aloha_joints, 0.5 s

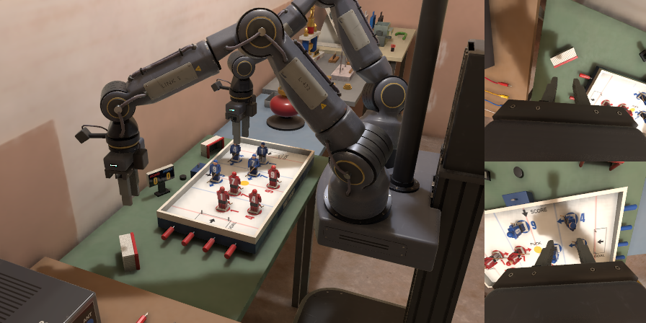R joints -25 39 -4 99 -21 51 41, 452 -62 136, 0 0 -100, -8 -100 0, 44. L joints -12 43 -54 73 18 68 -24, 523 409 182, 0 0 -100, 20 -98 0, 30. Torso joints 487. Base. Camera -45 1136 746, 34 -81 -47, -92 -38 0
[-0.209, 0.756, -0.949, 1.277, 0.315, 1.183, -0.421, 0.28, -0.438, 0.683, -0.067, 1.731, -0.366, 0.895, 0.721, 0.40, 0.487, 0.000, 0.000, 0.000]

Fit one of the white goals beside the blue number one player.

[-0.210, 0.754, -0.950, 1.279, 0.315, 1.183, -0.421, 0.28, -0.204, 0.863, -0.108, 1.339, -0.318, 1.008, 0.543, 0.98, 0.487, 0.000, 0.000, 0.000]
